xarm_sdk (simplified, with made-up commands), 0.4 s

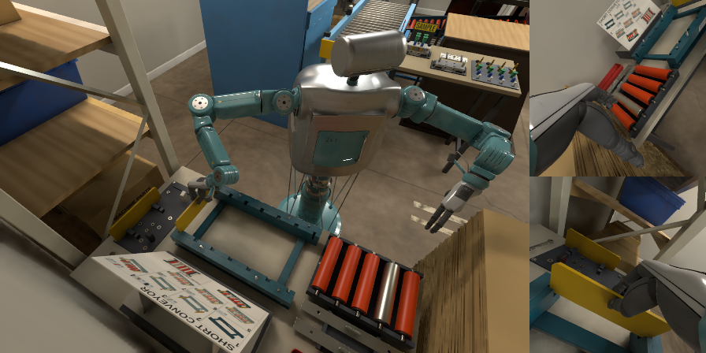R 322 -580 123, 13 -21 -97, -57 -82 10, 0, tips 15 38 124, 21 51 126, 3 53 125. L 480 240 247, 0 0 -100, -70 71 0, 96, tips 15 12 123, 21 -106 124, 4 -106 125. Base. Camera 903 -332 941, -65 2 -76, 2 100 1
right.set_servo_cartesian([322.3, -579.7, 122.7, 173.8, -13.3, -33.4])
right.set_gripper_position(0)
right.move_thumb(14.7, 37.8, 123.8)
right.move_index(21.4, 51.2, 125.8)
right.move_middle(2.8, 53.1, 125.1)
left.set_servo_cartesian([480.0, 240.3, 246.6, -179.8, 0.0, -135.2])
left.set_gripper_position(850)
left.move_thumb(15.2, 12.0, 123.1)
left.move_index(21.2, -105.7, 124.2)
left.move_middle(4.1, -106.2, 125.3)
base.move(0.0, 0.0, 0.0)

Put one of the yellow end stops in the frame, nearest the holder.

right.set_servo_cartesian([322.7, -579.7, 112.2, 173.9, -13.2, -33.4])
right.move_thumb(20.3, 75.0, 102.8)
right.move_index(17.5, 20.9, 108.1)
right.move_middle(4.5, 41.1, 119.1)
left.set_servo_cartesian([479.9, 240.8, 246.4, -179.8, 0.0, -135.2])
base.move(0.0, -0.2, 0.0)
